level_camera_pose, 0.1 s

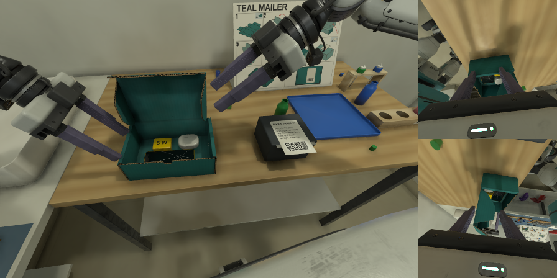R 23 228 338, -74 67 -6, 8 0 -100, 73. L -220 320 270, 52 86 4, -8 0 100, 70. Base. Head -17 49. Camera 403, 0 75 66, 100 0 0
R506557334426567494508500400073 L445580318552586504492500600070 B500500500 E500500

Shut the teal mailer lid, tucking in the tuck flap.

R497556333428569493509500400098 L445583317550586502492502600070
